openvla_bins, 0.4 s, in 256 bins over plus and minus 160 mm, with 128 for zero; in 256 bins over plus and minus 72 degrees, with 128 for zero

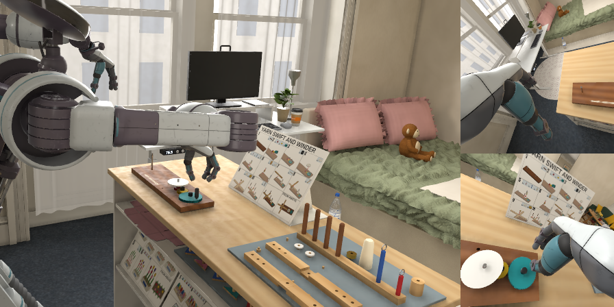R -120 86 1867, -8 94 33, 97 0 24, 34, tips 21 35 153, 34 82 154, 9 96 154. L -525 -270 2038, -6 95 29, -38 25 -89, 119, tips 21 14 152, 30 -130 154, 6 -130 154. Base. Camera 755, 7 -95 -29

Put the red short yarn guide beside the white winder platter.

183 139 73 127 132 128 54 128 131 128 128 124 128 128 119 128 128 128 128 128 128 128 255 128 128 128 128 128 128 128 128 128 128 128 128
